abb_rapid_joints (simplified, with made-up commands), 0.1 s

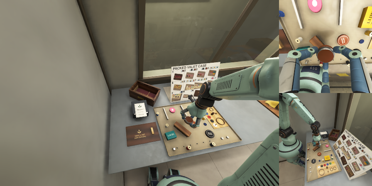R joints 12 9 125 3 42 96, 341 -72 114, -5 2 -100, -34 -94 0, 48, tips 0 -31 146, 27 16 146, -28 16 146. Torso joints 268. Base. Camera 51 217 665, 66 6 -75, 9 -100 0
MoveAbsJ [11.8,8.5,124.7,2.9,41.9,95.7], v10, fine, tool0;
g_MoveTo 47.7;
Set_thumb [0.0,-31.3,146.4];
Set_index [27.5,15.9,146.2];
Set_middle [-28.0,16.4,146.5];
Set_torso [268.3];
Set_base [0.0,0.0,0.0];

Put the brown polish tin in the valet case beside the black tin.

MoveAbsJ [5.7,11.9,118.6,3.4,45.8,98.0], v300, fine, tool0;
g_MoveTo 33.0;
Set_thumb [0.0,-24.1,144.6];
Set_index [18.9,11.1,143.7];
Set_middle [-18.5,10.7,143.7];
Set_base [0.1,0.0,0.0];
